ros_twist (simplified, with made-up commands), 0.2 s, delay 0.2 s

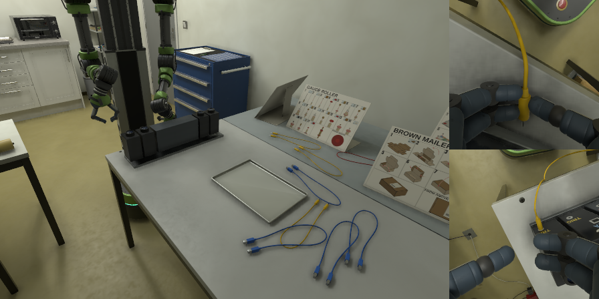R 411 -228 907, 9 13 -99, 10 98 14, 19, tips 0 -18 130, 12 17 130, -12 18 130. L 372 107 721, 6 4 -100, -56 83 0, 6, tips 0 13 130, 12 -10 131, -12 -11 131. Base. Camera 1729 -345 1479, -73 45 -51, 50 86 3

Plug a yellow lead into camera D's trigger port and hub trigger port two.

right_twist: {linear: {x: 0.000, y: 0.000, z: 0.000}, angular: {x: 0.00, y: 0.00, z: 0.00}}
right_gripper: {position: 0.019}
right_thumb: {thumb_x: 0.000, thumb_y: 0.000, thumb_z: 0.000}
right_index: {index_x: 0.000, index_y: 0.000, index_z: 0.000}
right_middle: {middle_x: 0.000, middle_y: 0.000, middle_z: 0.000}
left_twist: {linear: {x: 0.000, y: 0.000, z: 0.000}, angular: {x: 0.00, y: 0.00, z: 0.00}}
left_gripper: {position: 0.000}
left_thumb: {thumb_x: 0.000, thumb_y: -0.007, thumb_z: -0.008}
left_index: {index_x: 0.000, index_y: 0.006, index_z: -0.003}
left_middle: {middle_x: 0.000, middle_y: 0.007, middle_z: -0.003}
cmd_vel: {linear: {x: 0.000, y: 0.000}, angular: {z: 0.00}}
